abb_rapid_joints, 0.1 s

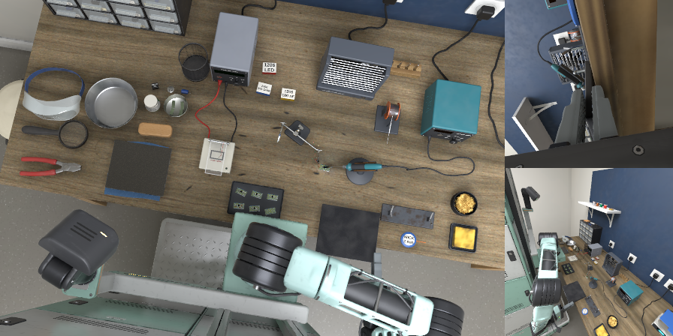R joints 101 90 -15 99 69 101 -103, 273 -436 859, 99 13 0, 0 0 -100, 9. Torso joints 802. Camera 213 -73 2300, 17 1 -99, 16 -99 2
MoveAbsJ [101.1,89.5,-15.3,99.1,69.1,101.4,-103.2], vmax, fine, tool0;
g_MoveTo 9.3;
Set_torso [801.8];

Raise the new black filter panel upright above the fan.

MoveAbsJ [101.1,86.0,-15.7,103.3,69.1,100.6,-104.9], vmax, fine, tool0;
g_MoveTo 0.1;
